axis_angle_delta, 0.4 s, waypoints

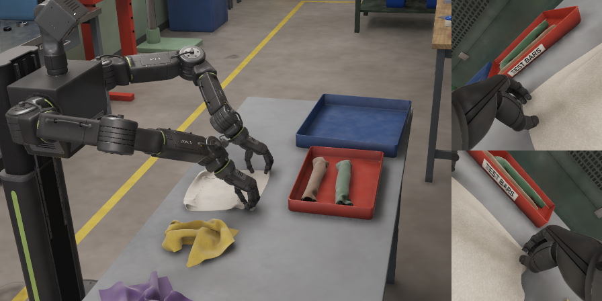R 633 -18 832, 4 0 -100, 99 15 4, 0, tips 13 37 102, 17 50 104, 3 49 104, -11 45 102, -23 46 92. L 611 191 834, 6 1 -100, -98 -16 -7, 31, tips 11 -17 104, 18 -61 106, 4 -61 106, -11 -61 102, -24 -63 92. Base. Camera 1123 -1535 1757, -31 85 -43, 95 32 -5

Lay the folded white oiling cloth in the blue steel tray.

right position: 0.1 0.1 -0.1; rotation: -0.31 0.94 0.13 0.1; thumb: 0.1 1.0 -0.4; index: 0.0 -0.7 -0.2; middle: 0.0 -0.3 -0.1; ring: 0.0 0.0 0.0; little: 0.0 0.0 0.0
left position: 0.0 0.1 -0.6; rotation: 0.37 0.92 0.09 0.5; gripper: 2.5; thumb: 0.2 -0.5 0.0; index: 0.0 0.4 -0.1; middle: 0.0 0.3 0.0; ring: 0.0 0.7 0.0; little: 0.0 0.7 0.0
base: 0.0 0.0 0.0
